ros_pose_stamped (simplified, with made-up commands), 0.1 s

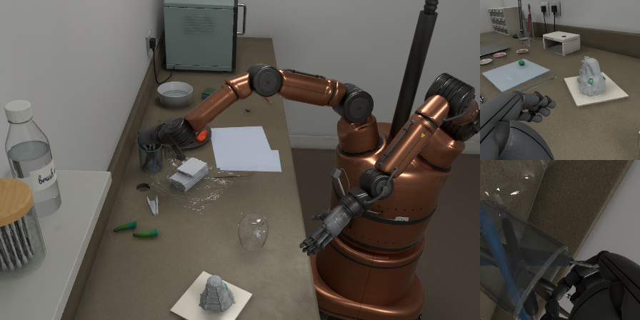R 229 -819 110, -82 -34 -46, 43 -90 -11, 0, tips 15 29 91, 16 43 92, 5 37 57, -8 35 51. L 549 -236 117, -7 -70 -71, -100 9 1, 81, tips 12 19 99, 18 -97 100, 3 -98 101, -11 -98 98. Camera 1496 -216 957, -81 -18 -56, -25 97 4
right_pose: {position: {x: 0.2285, y: -0.8185, z: 0.1105}, orientation: {x: 0.825, y: 0.218, z: -0.516, w: 0.071}}
right_gripper: {position: 0.0000}
right_thumb: {thumb_x: 0.0154, thumb_y: 0.0286, thumb_z: 0.0911}
right_index: {index_x: 0.0162, index_y: 0.0429, index_z: 0.0919}
right_middle: {middle_x: 0.0054, middle_y: 0.0373, middle_z: 0.0567}
right_ring: {ring_x: -0.0082, ring_y: 0.0346, ring_z: 0.0507}
left_pose: {position: {x: 0.5487, y: -0.2358, z: 0.1166}, orientation: {x: 0.625, y: -0.682, z: 0.253, w: 0.281}}
left_gripper: {position: 0.0806}
left_thumb: {thumb_x: 0.0122, thumb_y: 0.0190, thumb_z: 0.0986}
left_index: {index_x: 0.0177, index_y: -0.0975, index_z: 0.0996}
left_middle: {middle_x: 0.0031, middle_y: -0.0979, middle_z: 0.1010}
left_ring: {ring_x: -0.0107, ring_y: -0.0981, ring_z: 0.0975}

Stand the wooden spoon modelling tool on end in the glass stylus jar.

right_pose: {position: {x: 0.2286, y: -0.8185, z: 0.1107}, orientation: {x: 0.825, y: 0.217, z: -0.516, w: 0.071}}
right_gripper: {position: 0.0024}
right_thumb: {thumb_x: 0.0154, thumb_y: 0.0250, thumb_z: 0.0911}
right_index: {index_x: 0.0162, index_y: 0.0463, index_z: 0.0918}
right_middle: {middle_x: 0.0054, middle_y: 0.0373, middle_z: 0.0566}
left_pose: {position: {x: 0.5487, y: -0.2357, z: 0.1165}, orientation: {x: 0.625, y: -0.682, z: 0.254, w: 0.281}}
left_gripper: {position: 0.0804}
left_thumb: {thumb_x: 0.0124, thumb_y: 0.0198, thumb_z: 0.0992}
left_index: {index_x: 0.0176, index_y: -0.0974, index_z: 0.0996}
left_middle: {middle_x: 0.0032, middle_y: -0.0984, middle_z: 0.1001}
left_ring: {ring_x: -0.0106, ring_y: -0.0979, ring_z: 0.0971}
